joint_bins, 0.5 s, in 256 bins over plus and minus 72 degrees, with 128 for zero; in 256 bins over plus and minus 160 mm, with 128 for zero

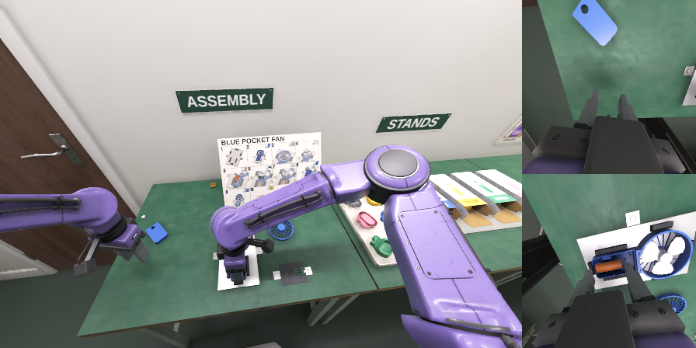R joints 112 14 66 112 -53 -78 27, 366 20 48, 0 0 -100, 100 -6 0, 57. L joints 164 21 -2 123 -16 -50 13, 416 301 103, 0 0 -100, -26 -97 0, 36. Torso joints 670. Base. Camera 135 -13 596, 76 -12 -64, -15 -99 0

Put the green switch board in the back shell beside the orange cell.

149 145 110 143 147 129 178 81 128 128 128 128 128 128 128 98 128 128 128 128
